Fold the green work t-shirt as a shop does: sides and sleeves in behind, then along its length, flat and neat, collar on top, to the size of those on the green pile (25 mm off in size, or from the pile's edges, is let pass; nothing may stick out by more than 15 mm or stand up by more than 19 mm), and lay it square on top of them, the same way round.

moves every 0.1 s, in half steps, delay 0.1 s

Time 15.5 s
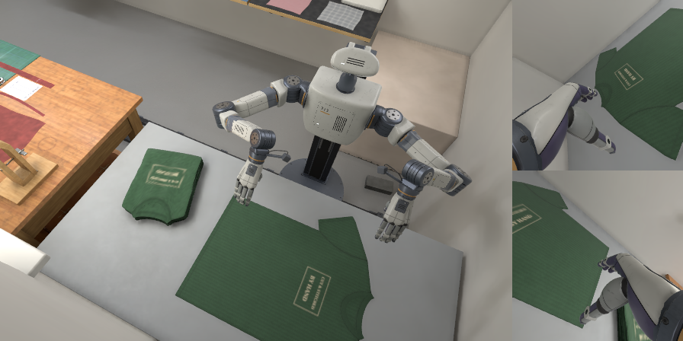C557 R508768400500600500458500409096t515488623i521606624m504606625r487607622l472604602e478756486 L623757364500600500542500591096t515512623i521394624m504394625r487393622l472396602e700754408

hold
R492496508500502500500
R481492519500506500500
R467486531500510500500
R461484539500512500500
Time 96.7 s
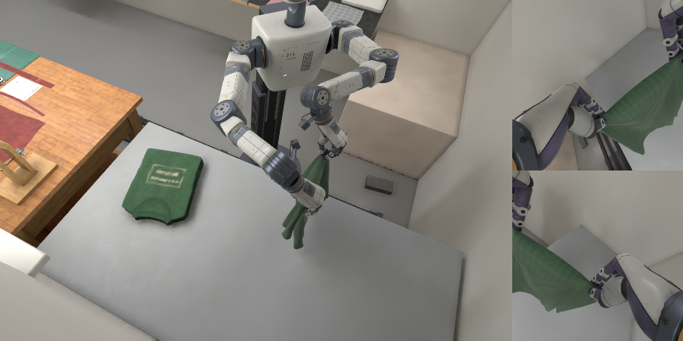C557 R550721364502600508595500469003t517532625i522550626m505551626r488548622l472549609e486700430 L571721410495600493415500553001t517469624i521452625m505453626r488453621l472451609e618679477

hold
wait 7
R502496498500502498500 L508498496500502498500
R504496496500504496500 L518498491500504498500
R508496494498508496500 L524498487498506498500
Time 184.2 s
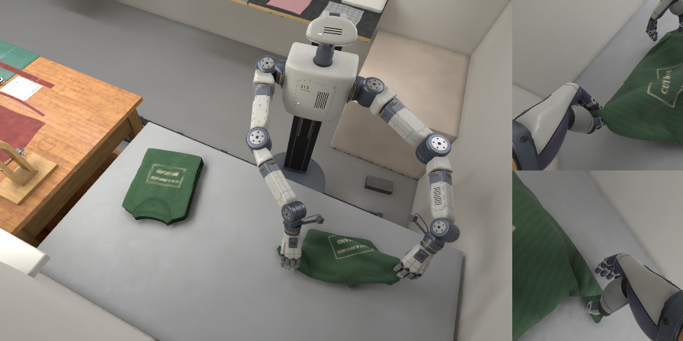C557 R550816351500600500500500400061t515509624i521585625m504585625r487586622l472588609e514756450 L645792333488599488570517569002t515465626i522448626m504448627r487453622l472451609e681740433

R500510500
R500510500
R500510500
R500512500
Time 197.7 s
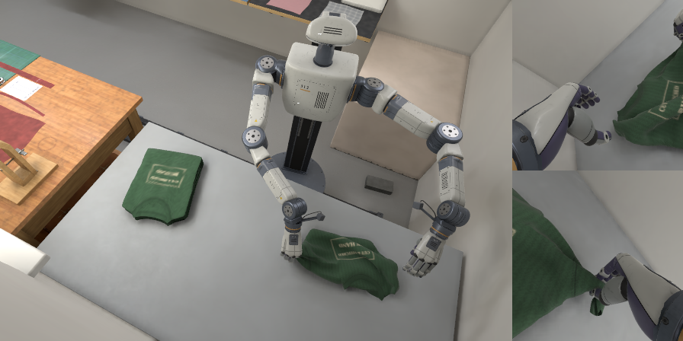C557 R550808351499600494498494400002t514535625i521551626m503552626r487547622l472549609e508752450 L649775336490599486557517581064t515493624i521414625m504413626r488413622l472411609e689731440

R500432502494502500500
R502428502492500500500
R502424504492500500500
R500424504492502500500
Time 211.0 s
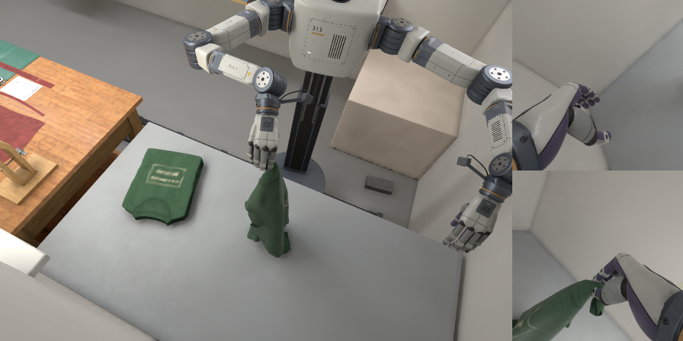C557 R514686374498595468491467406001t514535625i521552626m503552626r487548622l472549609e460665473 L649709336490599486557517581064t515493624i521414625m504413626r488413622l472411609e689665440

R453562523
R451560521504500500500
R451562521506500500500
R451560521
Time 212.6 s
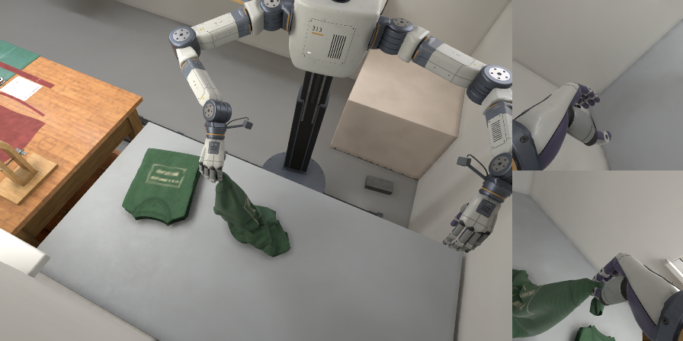C557 R476733392498598479491479403001t514535625i521551626m503552626r487547622l472549609e444682502 L649709336490599486557517581064t515493624i521414625m504413626r488413622l472411609e689665440

R464542517504500500500
R464538515e494500516
R466534513
R470532515502500498500
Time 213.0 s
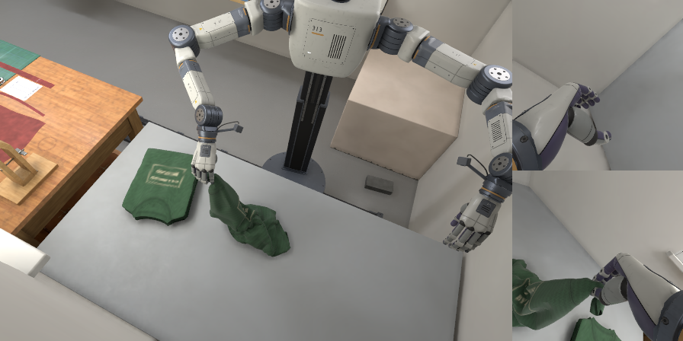C557 R468741396498598481491481402001t514535625i521551626m503552626r487547622l472549609e443682506 L649709336490599486557517581064t515493624i521414625m504413626r488413622l472411609e689665440

R472530515
R474524511502502500500
R484514506
hold
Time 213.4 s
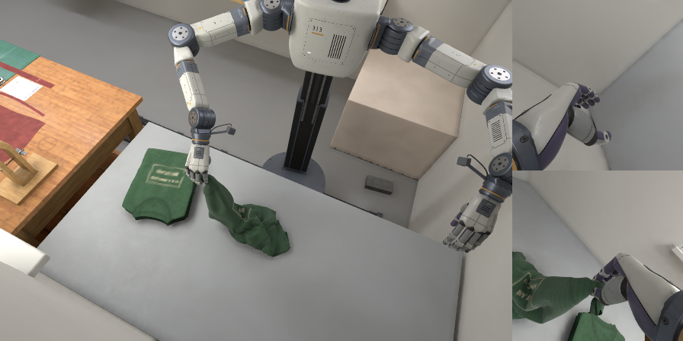C557 R463747398499598482491482402001t514535625i521551626m503552626r487548622l472549609e442683508 L649709336490599486557517581064t515493624i521414625m504413626r488413622l472411609e689665440

hold
R502500500
hold
hold
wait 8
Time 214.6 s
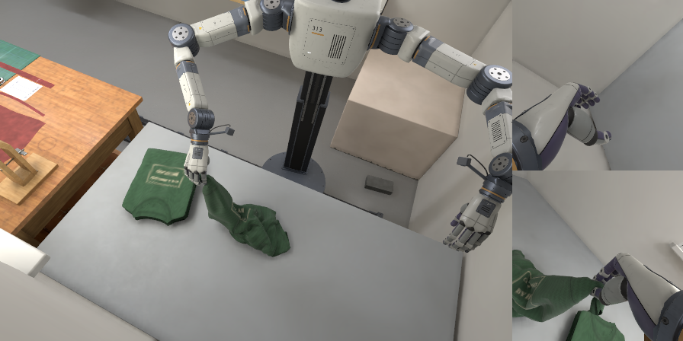C557 R463747398498598482491482402001t514535625i521551626m503552626r487548622l472549609e442683508 L649709336490599486557517581064t515493624i521414625m504413626r488413622l472411609e689665440

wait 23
L500504500
Re498502500 L500508500e502510502
R500498500 L500514500e500516500
Re498510502 L500516500e502520502
Re498510502 L500520500e502520500
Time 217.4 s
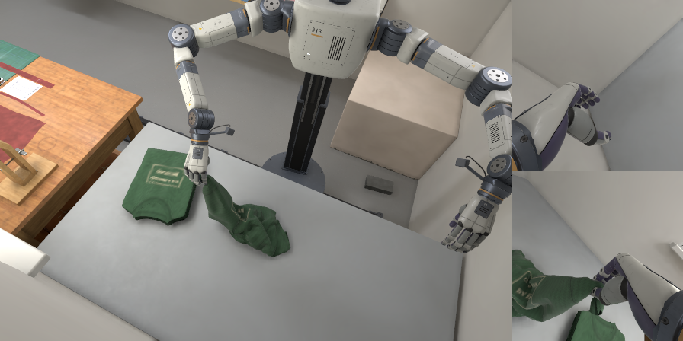C557 R463747398499598482490482402001t514535625i521551626m503552626r487548622l472549609e442684508 L649711336490599486557517581064t515493624i521414625m504413626r488413622l472411609e689667440

Re498514502 L500524500e502524502
Re496516502 L500528500e500528500
Re496518502 L500530500e500530500
Re496522504 L500532500e500534500
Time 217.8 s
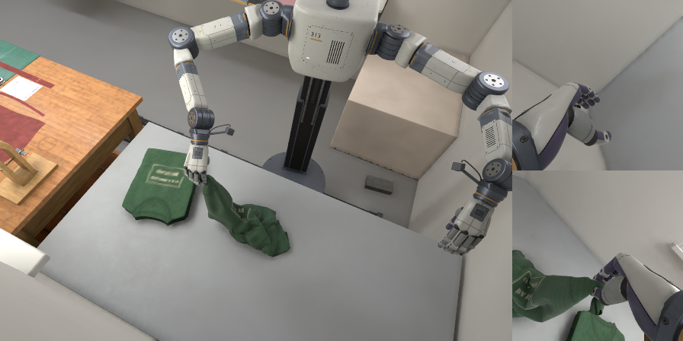C557 R463747398498598482491482402001t514535625i521551626m503552626r487547622l472549609e441688509 L649717336491599486557517581064t515493624i521414625m504413626r488413622l472411609e689673440

Re498522502 L500534500e500536500
Re498524502 L500540500e500538500
Re498524502 L502542500e500540500
Re498524502 L500542500e500540500
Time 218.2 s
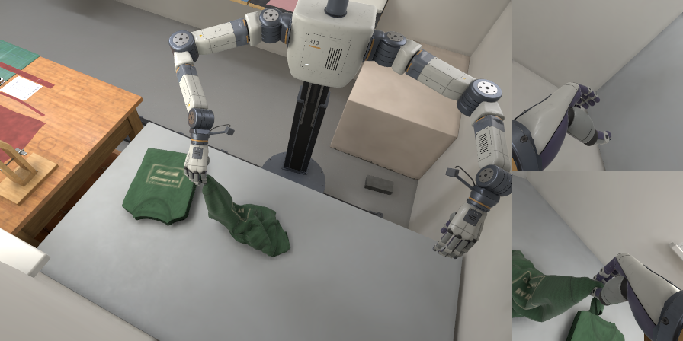C557 R463747398498598482491482402001t514535625i521551626m503552626r487548622l472549609e441692509 L649725336490599486557517581064t515493624i521414625m504413626r488413622l472411609e689681440

Re498522502 L500544500e502538502
Re498522500 L500540500e500534500
Re498526500 L500544500e500540500
Re498530500 L500544500e500544500
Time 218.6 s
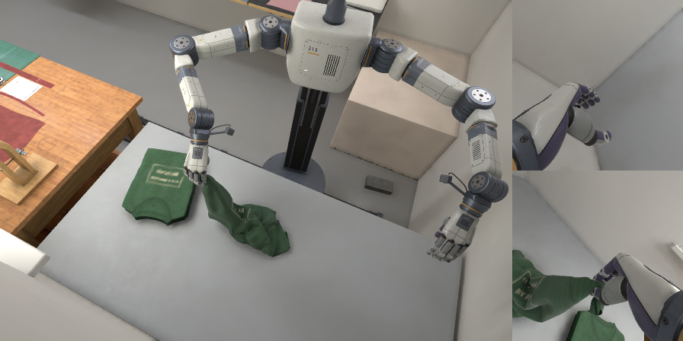C557 R463747398498598482490482402001t514535625i521551626m503552626r487547622l472549609e440697510 L649733336491599486557517581064t515493624i521414625m504413626r488413622l472411609e689688440

Re498532500 L500546500e500548500
Re498532500 L500546500e502548500
Re500534498 L500548500e500548500
Re500530498 L500542500e500544500
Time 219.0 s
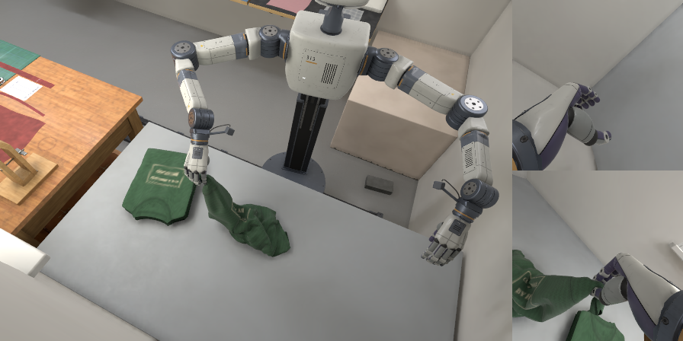C557 R463747398498598482491482402001t514535625i521551626m503552626r487548622l472549609e440704510 L649743336490599486557517581064t515493624i521414625m504413626r488413622l472411609e689698440

Re500526498 L500536500e500538500
Re500526498 L500538500e500538500
Re500526496 L500538500e500538500
Re500530496 L500542500e500542500
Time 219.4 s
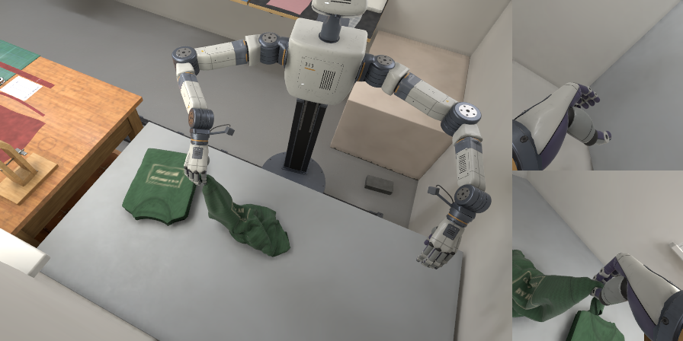C557 R463747398498598482490482402001t514535625i521551626m503552626r487548622l472549609e440710510 L649751336490599486557517581064t515493624i521414625m504413626r488413622l472411609e689706440

Re502532496 L500542500e500546502
Re502532494 L500540500e502544502
Re502526494 L500536500e500538502
Re502522496 L500534500e502534500
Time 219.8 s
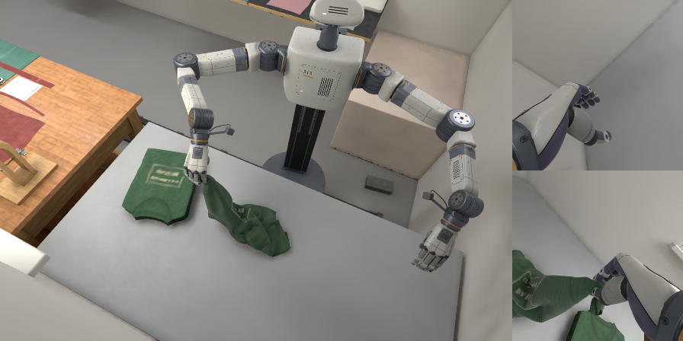C557 R463747398499598482490482402001t514535625i521551626m503552626r487548622l472549609e440716509 L649759336490599486557517581064t515493624i521414625m504413626r488413622l472411609e689715440

R500500500e502520496 L500532500e500532502
Re502522496 L500530500e500530500
Re502524494 L500526500e500530502
Re502520496 L500522500e500526502
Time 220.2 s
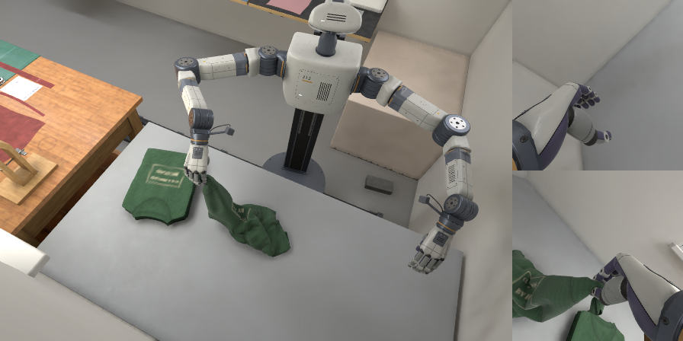C557 R463747398498598482491482402001t514535625i521551626m503552626r487548622l472549609e440720508 L649765336490599486557517581064t515493624i521414625m504413626r488413622l472411609e689721440

R500500500 L500518500e500520500
R500500500 L500512500e500514500
L500510500
R500502500e500508498 Le500506502
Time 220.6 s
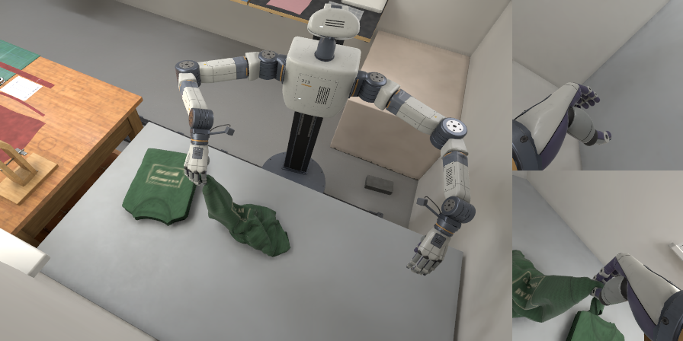C557 R463747398498598482491482402001t514535625i521551626m503552626r487547622l472549609e440722508 L649768336490599486557517581064t515493624i521414625m504413626r488413622l472411609e689725440

hold
hold
hold
hold
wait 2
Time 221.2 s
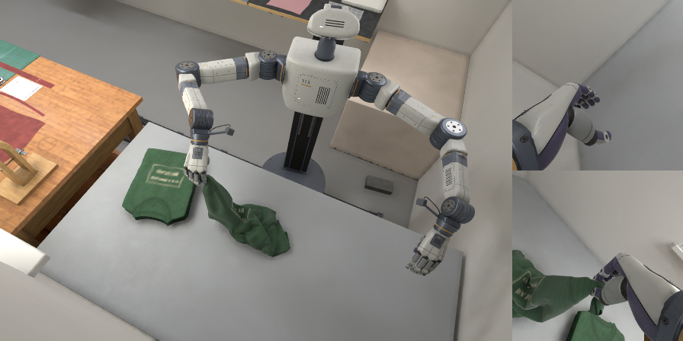C557 R463747398498598482491482402001t514535625i521551626m503552626r487548622l472549609e440723508 L649768336490599486557517581064t515493624i521414625m504413626r488413622l472411609e689725440

hold
L482502505i500501500r500504500l500504500
L464504509500502500500t501489499i500506500m500503499
L450504511502506498500t500496500i500504500m500504500
L442506512502506498500t501486499i500508500m500505499
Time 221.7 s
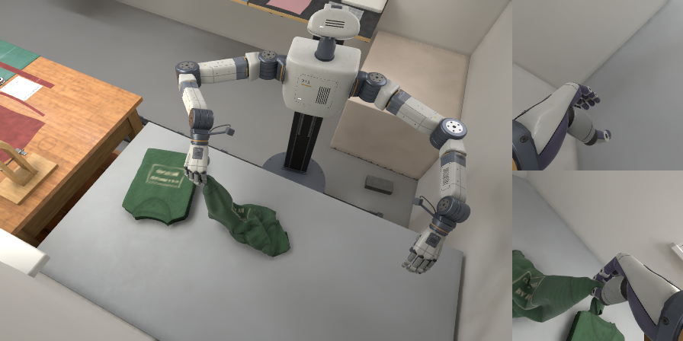C557 R463747398498598482491482402001t514535625i521551626m503552626r487548622l472549609e440723508 L643769337491599487558516580055t515487624i521418625m504416625r488417622l472415609e689725439

L436506514502506498500t500502500i500499500m500502500
L430508516502508498500i500499500e484490486
L428508516504508498500
L424508518504508498500
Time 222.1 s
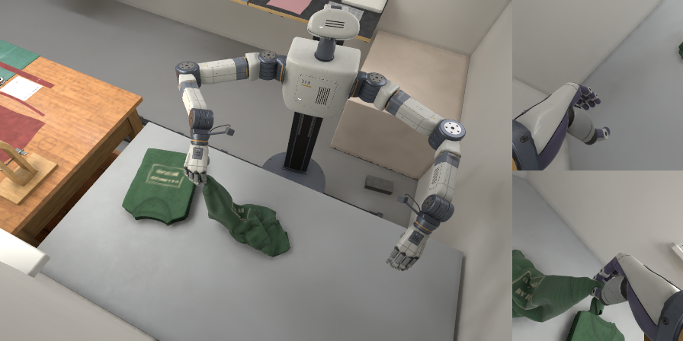C557 R463747398498598482491482402001t514535625i521551626m503552626r487547622l472549609e440724508 L629770340492599489562514577055t515488624i521418625m504418625r488417622l472415609e686723437

L418510518504508498500
L415512520502510498500
L414514518502510496500
L412516519504510496500e461492473
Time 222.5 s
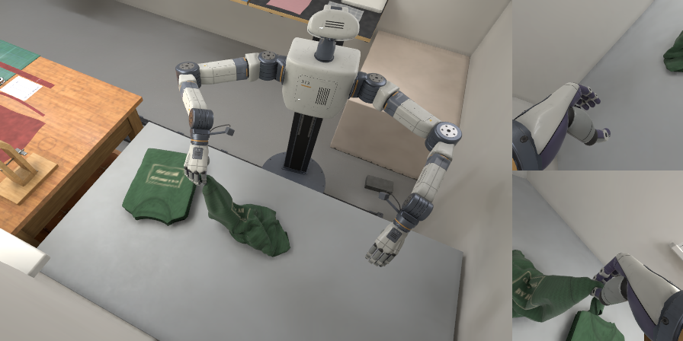C557 R463747398498598482491482402001t514535625i521551626m503552626r487548622l472549609e440724508 L612773344493599491567511573055t515488624i521418625m504418625r488417622l472415609e680723432

L411516521504508496500
L411516521504508498500
L413518521502510498500
L412518519502510498500
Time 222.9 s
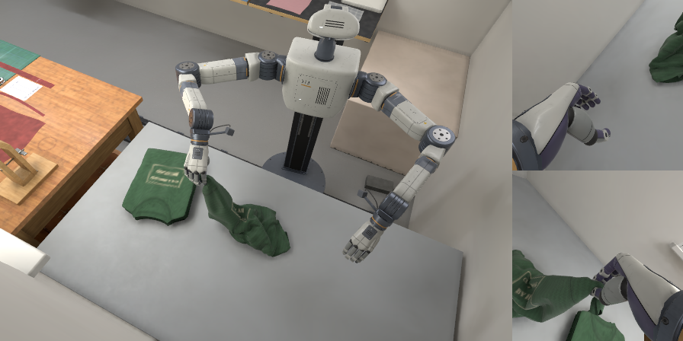C557 R463747398498598482491482402001t514535625i521551626m503552626r487548622l472549609e440723508 L594776349495600494572508569055t515488624i521418625m504418625r488417622l472415609e671723427

L414520518504508498500e447500473
L416520516504508498500e445498476
L420520516502508496500e443496478
L422520516502508496500
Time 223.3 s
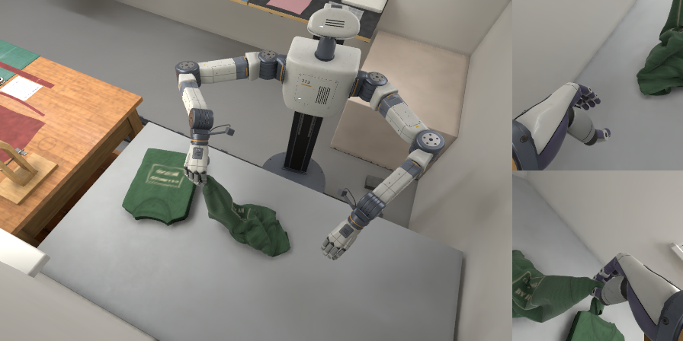C557 R463747398498598482491482402001t514535625i521551626m503552626r487548622l472549609e440723508 L577780353497600497576504564055t515488624i521418625m504418625r488417622l472415609e660723422

L426518516502508498500
L430518514502508498500
L438518514502508498500
L442518514502506498500
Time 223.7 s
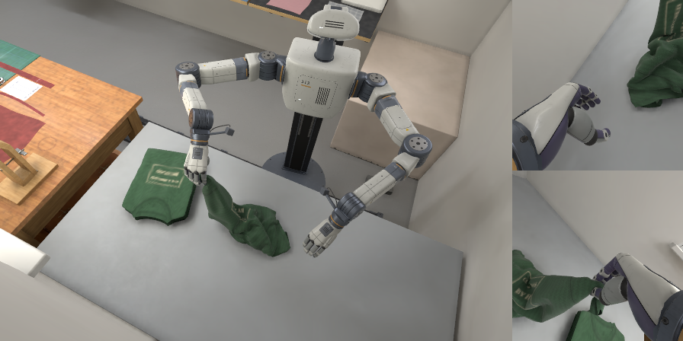C557 R463747398498598482491482402001t514535625i521551626m503552626r487548622l472549609e440723508 L563784356499600498580502560055t515488624i521418625m504418625r488417622l472415609e649724418

L450518511502504498500
L456514509502504500500e460500493
L474506505e478498497
hold
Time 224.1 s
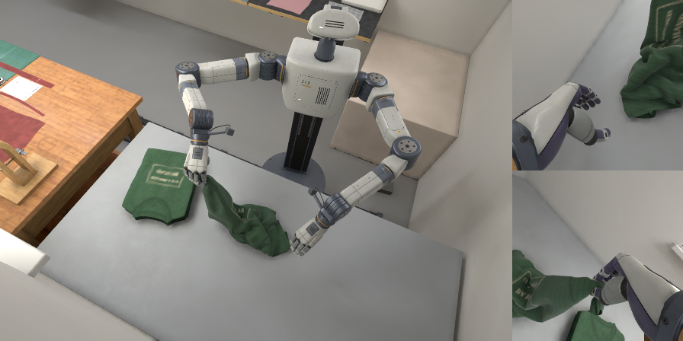C557 R463747398499598482491482402001t514535625i521551626m503552626r487548622l472549609e440723508 L554787358500600500582500558055t515488624i521418625m504418625r488417622l472415609e641725417

L500500500
hold
hold
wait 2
L502498502
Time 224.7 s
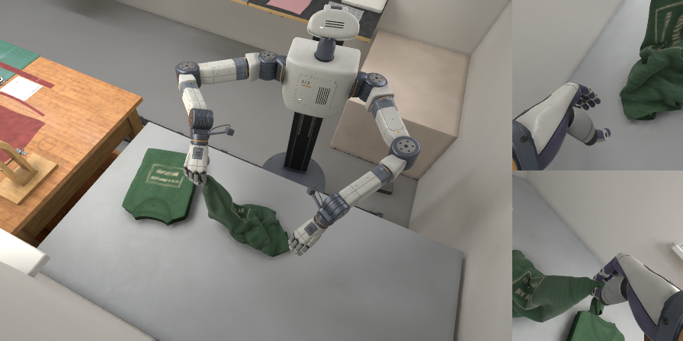C557 R463747398498598482491482402001t514535625i521551626m503552626r487548622l472549609e440723508 L554787358499600500582501558055t515488624i521418625m504418625r488417622l472415609e641725417

hold
hold
hold
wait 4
L492506502500494498500
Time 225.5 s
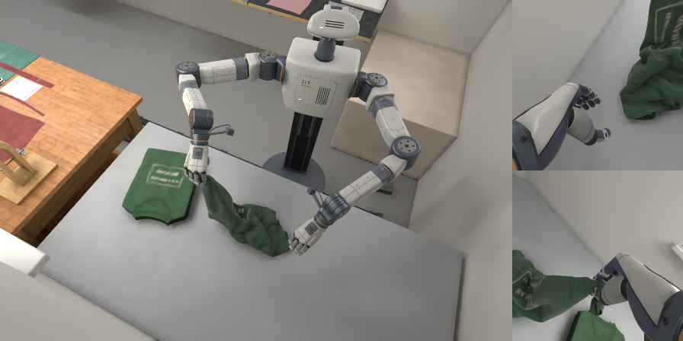C557 R463747398498598482491482402001t514535625i521551626m503552626r487548622l472549609e440723508 L554787358499600500582501558055t515488624i521418625m504418625r488417622l472415609e642725417

L484512506500486498500
L478518511500480500500
L476522513500476500500
L474524513500474500500
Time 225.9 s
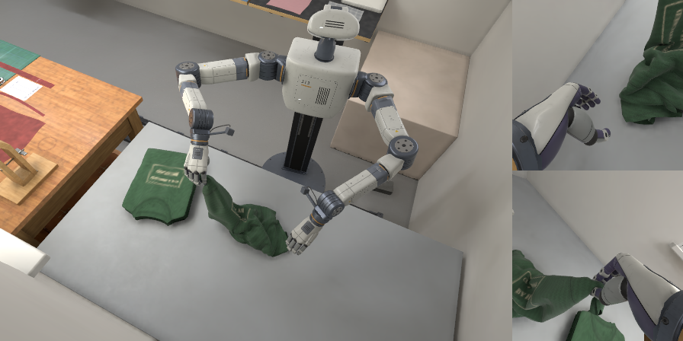C557 R463747398498598482491482402001t514535625i521551626m503552626r487548622l472549609e440723508 L550790360500600500574500568055t515488624i521418625m504418625r488417622l472415609e638724417

L474528511500472500500
L474532511498470500500
L476536511498468500500
L478540511500466500500e460506499
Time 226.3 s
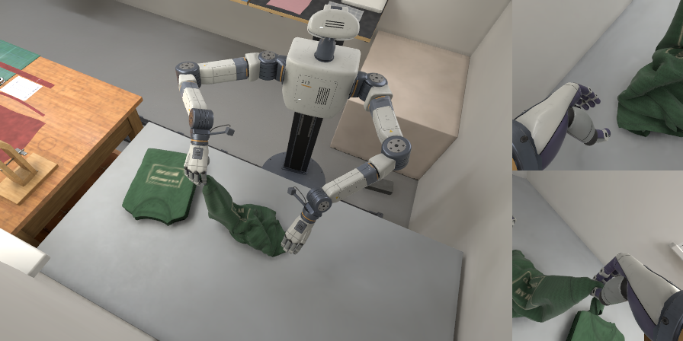C557 R463747398498598482491482402001t514535625i521551626m503552626r487548622l472549609e440723508 L545796362500600499558501582055t515488624i521418625m504418625r488417622l472415609e632725416

L480544509500466500500
L484544506500466500500
L488546506500468500500
L492542504500470500500
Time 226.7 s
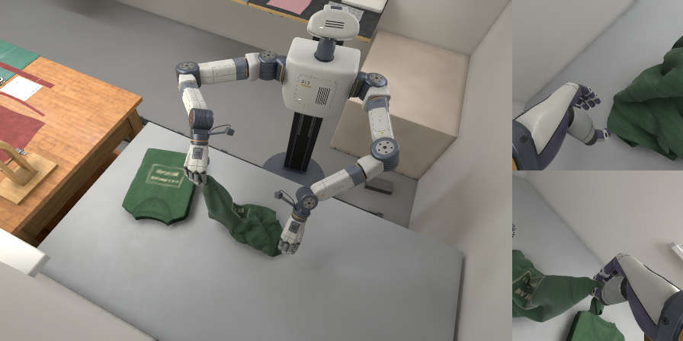C557 R463747398498598482491482402001t514535625i521551626m503552626r487548622l472549609e440723508 L542805363500600500537500593055t515488624i521418625m504418625r488417622l472415609e624728417

L494542504500470500500
L498538500500472500500
L498536502500474498500
L500530500500478498500
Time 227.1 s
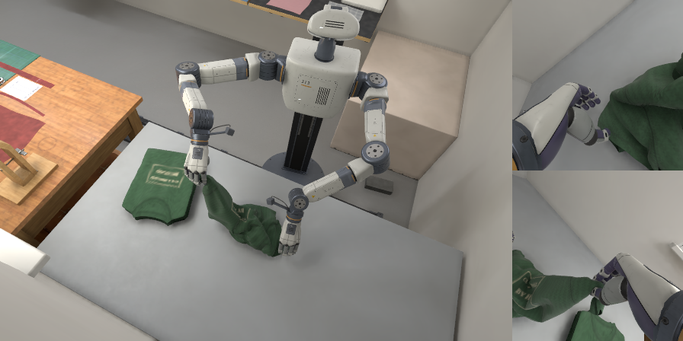C557 R463747398498598482491482402001t514535625i521551626m503552626r487548622l472549609e440723508 L541813364500600500518500598055t515488624i521418625m504418625r488417622l472415609e618734418

L498526502500482500500
L500514500e486504502
L500506500
hold
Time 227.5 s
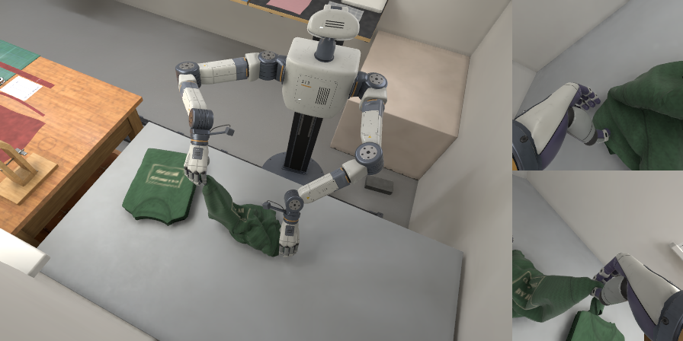C557 R463747398498598482491482402001t514535625i521551626m503552626r487548622l472549609e440723508 L541817364500600500510500600055t515488624i521418625m504418625r488417622l472415609e615736418

L500500502500500500500
hold
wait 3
L500504500
L500506502
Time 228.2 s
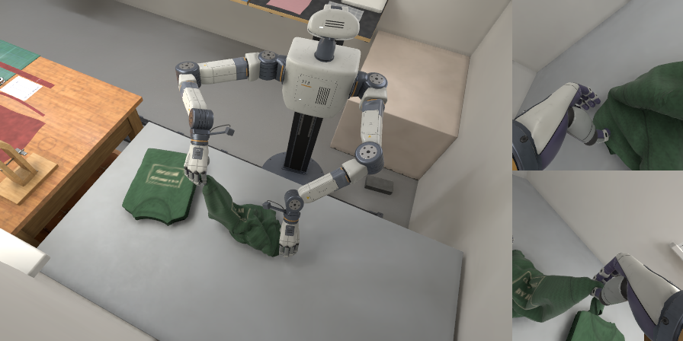C557 R463747398498598482491482402001t514535625i521551626m503552626r487548622l472549609e440723508 L541817364500600500510500600055t515488624i521418625m504418625r488417622l472415609e615736418

L498510502
L498508504
L498510504500498500500
L500508504
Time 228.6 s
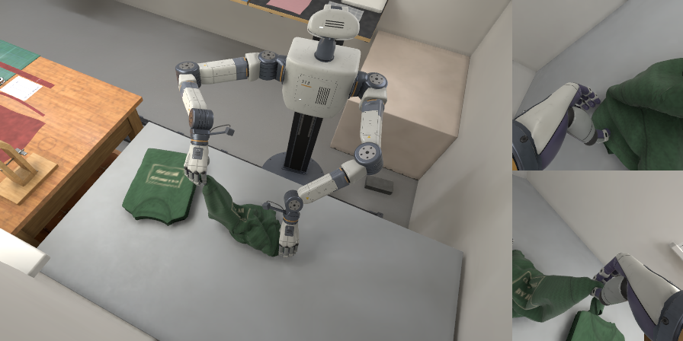C557 R463747398498598482491482402001t514535625i521551626m503552626r487548622l472549609e440723508 L541819365500600500509500600055t515488624i521418625m504418625r488417622l472415609e614737418

L500510504
L500508502
L498508504
L498508504
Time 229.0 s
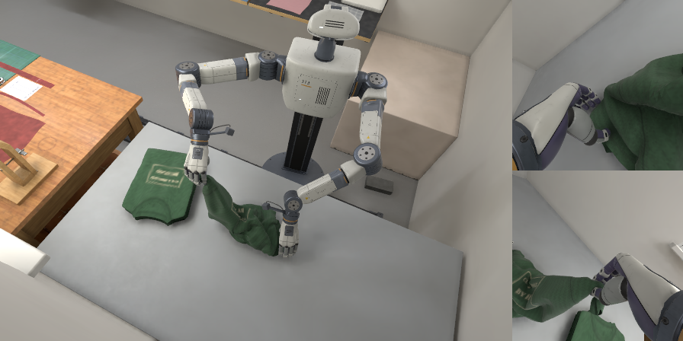C557 R463747398498598482491482402001t514535625i521551626m503552626r487548622l472549609e440723508 L541820365500600500509500600055t515488624i521418625m504418625r488417622l472415609e614738419

L498510504
L500510502
L500500500
hold
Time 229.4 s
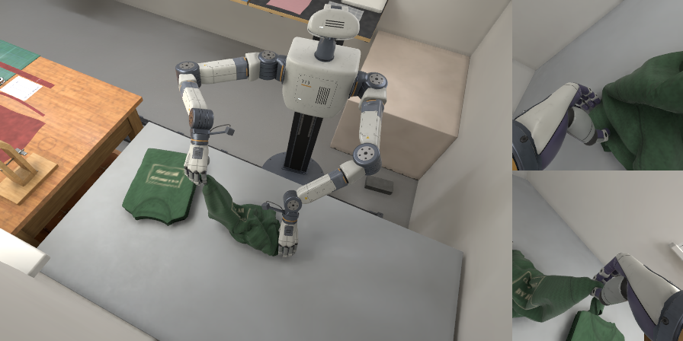C557 R463747398498598482491482402001t514535625i521551626m503552626r487548622l472549609e440723508 L541821366500600500509500600055t515487624i521418625m504418625r488417622l472415609e614738419

Lt500502501
hold
hold
Lt500502500
hold
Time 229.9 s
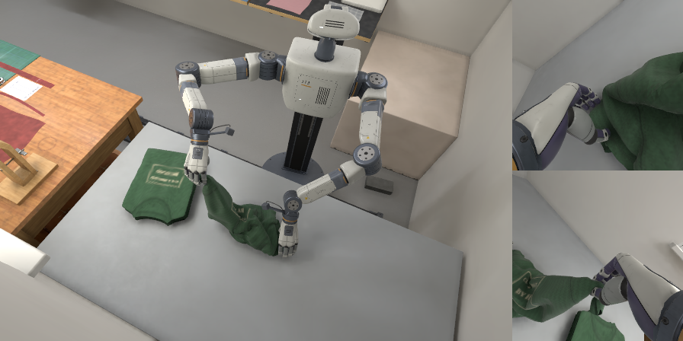C557 R463747398498598482491482402001t514535625i521551626m503552626r487548622l472549609e440723508 L541821366500600500509500600056t515489625i521418625m504418625r488417622l472415609e614738419

hold
hold
L500504500
hold
L500504500
L500506500
hold
L500506500
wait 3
Lt500496500i500505500m500505500r500505500l500506500
hold
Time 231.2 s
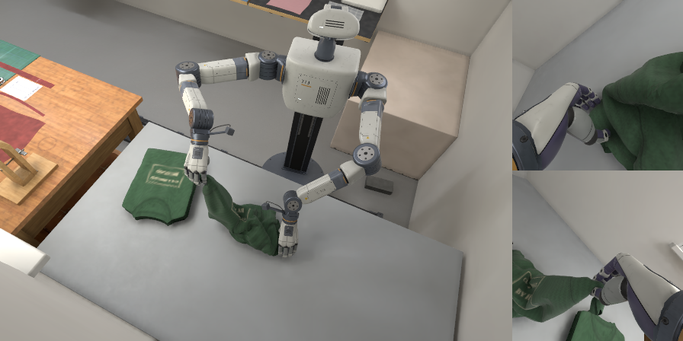C557 R463747398498598482491482402001t514535625i521551626m503552626r487548622l472549609e440723508 L541821365500600500509500600056t515489624i521418625m504418625r488417622l472415609e614739419

L502508500t500495500i500505500r500505500l500506500
Li500505500m500505500r500505500l500506500
Lt501495500i500505500r500505500l500506500
Li500505500m500504500r500505500l500506500
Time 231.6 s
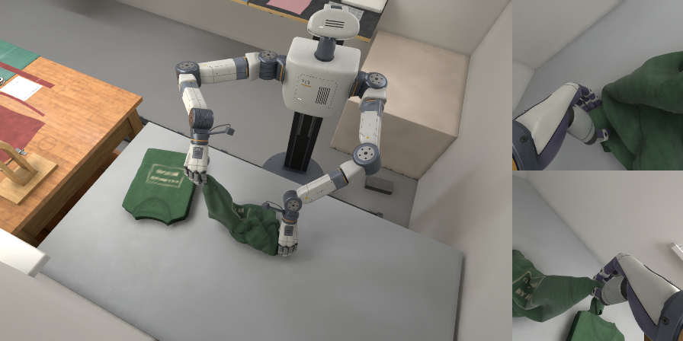C557 R463747399498598482491482402001t514535625i521551626m503552626r487548622l472549609e440723508 L541821366500600500509500600047t515487624i521425625m504424625r488424622l472424609e614739419

Lt500495500i500505500m500504500r500505500l500506500
Lt500495500i500505500m500504500r500505500l500505500
Lt500494500i500505500m500504500r500505500l500505500
Lt500494500i500505500m500504500r500505500l500505500
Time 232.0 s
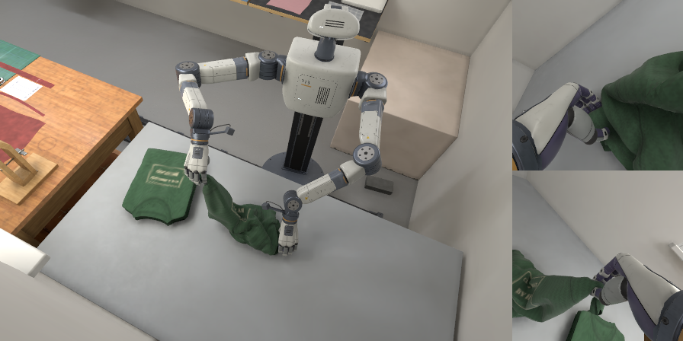C557 R463747399498598482491482402001t514535625i521551626m503552626r487548622l472549609e440723508 L541821366500600500509500600040t515485624i521431625m504429625r488430622l472431609e614739419

Lt501494500i500505500m500504500r500506500l500505500
Lt501493500i500505500m500504500r500505500l500505500
L500506498t501493500i500505500m500504500r500506500l500505500
Lt500493500i500505500m500504500r500506500l501505500
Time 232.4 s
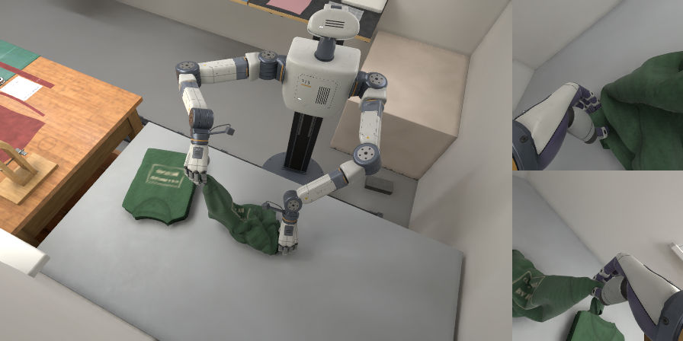C557 R463747399498598482491482402001t514535625i521551626m503552626r487548622l472549609e440723508 L541821366500600500509500600031t515482625i521437625m504434625r488437622l472437609e614739419

Lt500493500i500505500m500504500r500506500l501505500
Lt501492500i500505500m500504500r500506500l500505500
L502508498t501492500i500506500m500504500r500506500l500505500
Lt501491499i500506499m500505500r500506500l500505500
